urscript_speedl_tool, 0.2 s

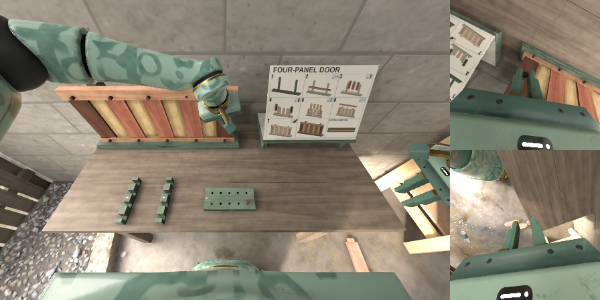R 437 358 144, 0 100 0, 19 0 98, 24. L 3 350 400, 19 90 40, -96 25 -10, 11. Base. Head 0 51. Camera 606, 0 78 62, 100 0 0

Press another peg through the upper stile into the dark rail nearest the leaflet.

speedl(in_tool([0.000, 0.000, 0.000, 0.00, 0.00, 0.00]), a=5) # right
rq_move(199) # right
speedl(in_tool([-0.138, -0.010, -0.036, 0.06, -0.58, 0.29]), a=5) # left
rq_move(255) # left
set_base([0.000, 0.000, 0.00])
set_head([0.00, 0.00])
